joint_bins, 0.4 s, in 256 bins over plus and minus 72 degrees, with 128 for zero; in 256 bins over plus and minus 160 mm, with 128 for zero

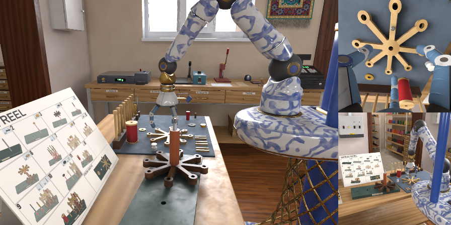R joints -11 38 -21 110 22 35 -89, 497 -46 71, 1 -1 -100, 42 91 0, 100, tips 0 -58 147, 50 29 147, -50 29 147. Torso joints 584. Base. Camera 419 904 405, 7 -96 -28, -100 -7 0

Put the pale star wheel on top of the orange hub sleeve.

130 131 131 130 130 123 126 179 128 128 128 128 128 128 128 128 128 128 128 128 128
